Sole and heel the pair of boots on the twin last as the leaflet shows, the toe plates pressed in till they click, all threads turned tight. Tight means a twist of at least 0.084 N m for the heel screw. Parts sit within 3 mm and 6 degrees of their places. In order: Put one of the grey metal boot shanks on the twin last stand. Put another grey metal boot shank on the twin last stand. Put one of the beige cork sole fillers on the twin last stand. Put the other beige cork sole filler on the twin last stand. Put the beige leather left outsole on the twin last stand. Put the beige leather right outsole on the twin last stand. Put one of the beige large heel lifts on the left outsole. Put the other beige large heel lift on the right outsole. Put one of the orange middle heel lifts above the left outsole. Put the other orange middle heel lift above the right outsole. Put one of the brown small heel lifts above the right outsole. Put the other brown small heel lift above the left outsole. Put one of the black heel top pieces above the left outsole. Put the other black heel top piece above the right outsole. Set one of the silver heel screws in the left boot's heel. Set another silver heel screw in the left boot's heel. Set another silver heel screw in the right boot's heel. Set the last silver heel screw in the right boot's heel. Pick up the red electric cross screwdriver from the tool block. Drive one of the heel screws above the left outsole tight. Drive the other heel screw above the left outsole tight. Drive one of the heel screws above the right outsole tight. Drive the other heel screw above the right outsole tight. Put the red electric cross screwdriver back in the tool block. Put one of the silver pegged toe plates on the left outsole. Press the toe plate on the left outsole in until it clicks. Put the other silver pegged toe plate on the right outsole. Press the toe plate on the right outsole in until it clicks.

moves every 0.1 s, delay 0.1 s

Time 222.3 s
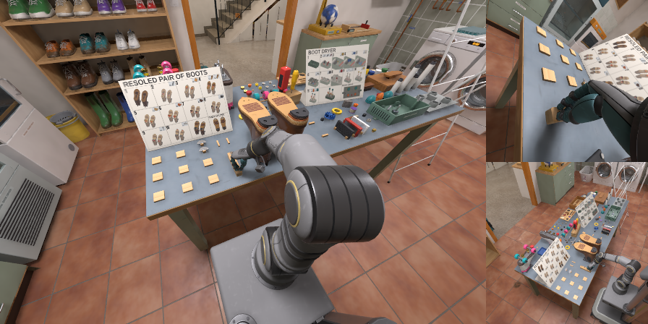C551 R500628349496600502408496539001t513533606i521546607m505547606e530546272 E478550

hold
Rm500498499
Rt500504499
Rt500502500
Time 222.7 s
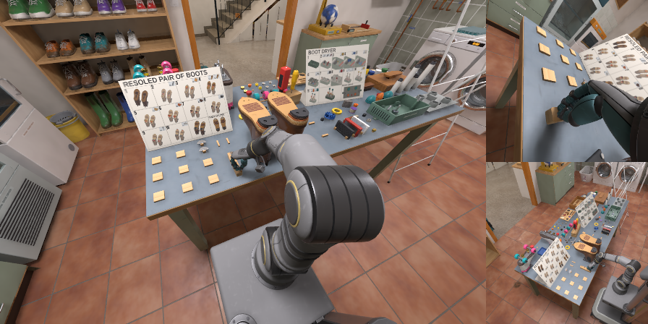C551 R500628349496600502408496539000t513536603i520544604m505546604e530546272 E478550

hold
R500497500
R500486501
R501471501
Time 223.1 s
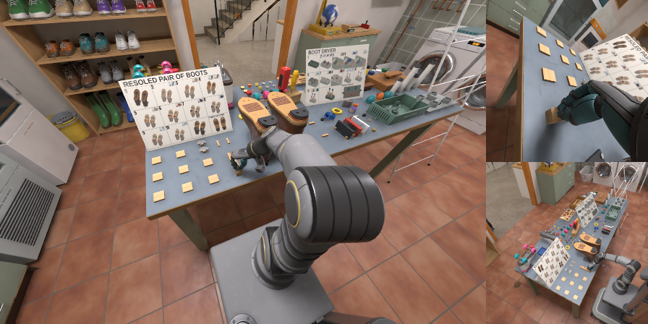C551 R500627349496600502408496539000t513536604i520544604m505546605e530546271 E478550

R505455504
R509444507
R515439511
R519439514
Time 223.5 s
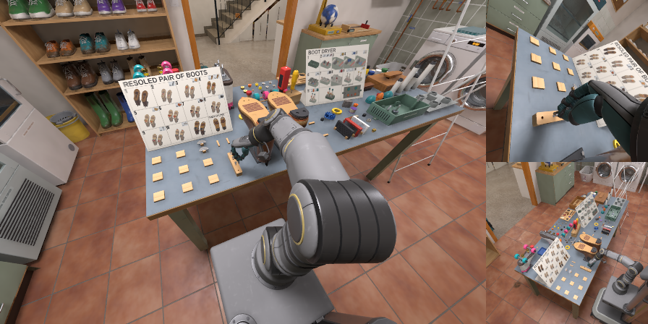C551 R502609351496600502408495539000t513536604i520544604m505546604e530546267 E478550

R521441515
R521442516
R522442516
R522444516
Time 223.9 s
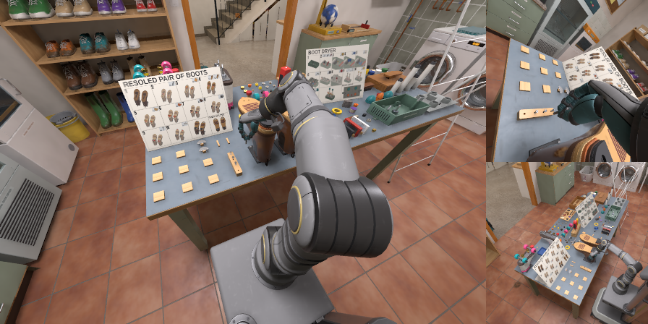C551 R510587356496600502408496539000t513536604i520544604m505546604e530546271 E478550

R520452515
R518462514
R521477517
R525489519
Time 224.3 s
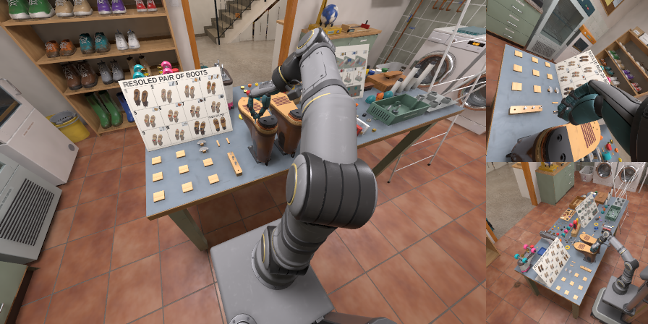C551 R517572361496600502408496539000t513536604i520544604m505546604e531546279 E478550

R524501518
R517507512
R509507506
hold
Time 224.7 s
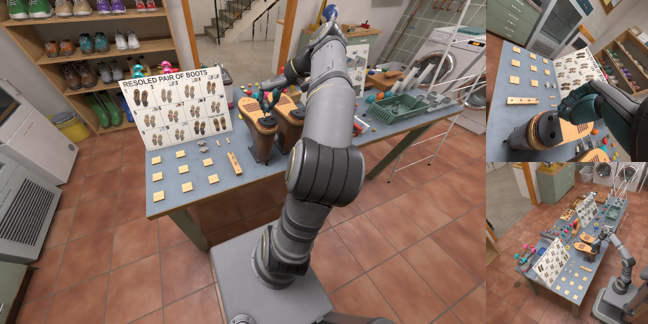C551 R524574366496600501408496539000t513536604i520544604m505546604e532547285 E478550

hold
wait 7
R500499501499500499500
R500499501498500498500
R500499502497500497500
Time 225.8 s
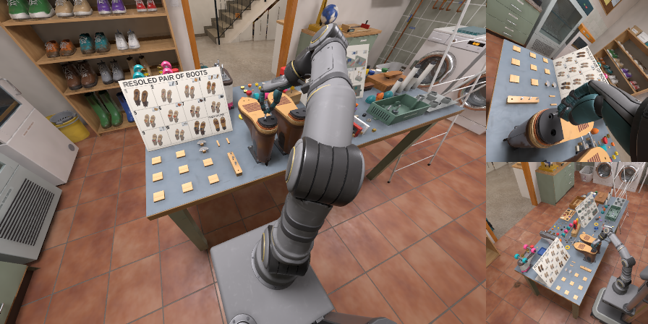C551 R524574366496600501408496539000t513536604i520544604m505546604e532547286 E478550

R500500501497500497500
R500499501497500497500
R499499501497500497500
R500499501497500497500
